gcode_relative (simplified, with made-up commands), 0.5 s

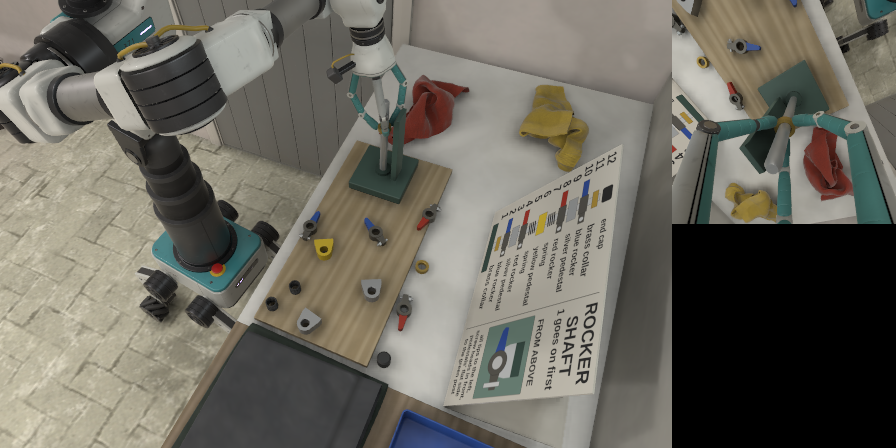R 498 201 174, 18 1 -98, -59 80 -9, 22, tips 0 -16 199, 16 9 199, -15 9 199. Camera 843 -463 937, -33 45 -83, 85 53 -5

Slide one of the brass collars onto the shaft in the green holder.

G91 G1 X-1.4 Y0.3 Z-79.3 A0.8 B-5.5 C0.1 S7.2
